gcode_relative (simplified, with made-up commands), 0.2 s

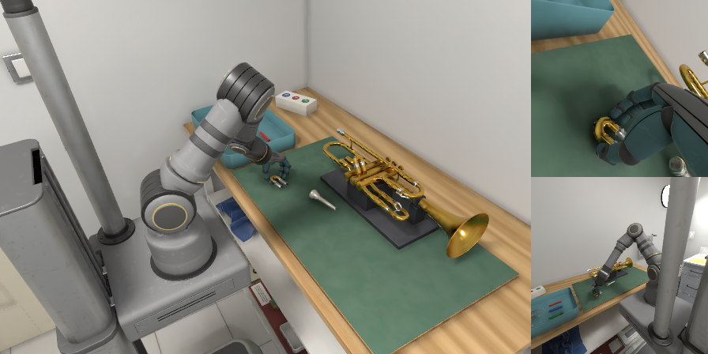R 415 219 28, 0 -1 -100, 99 12 0, 35, tips 13 15 104, 20 62 105, 6 64 105. Base. Camera -11 -626 747, 33 73 -60, 88 -47 -8

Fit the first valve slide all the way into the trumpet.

G91 G1 X0.1 Y0.3 Z-0.8 A0.0 B0.0 C0.0 S27.3
M100 (thumb) 0.0 2.1 0.0
M100 (index) 0.0 -3.0 0.0
M100 (middle) 0.0 -3.1 0.0
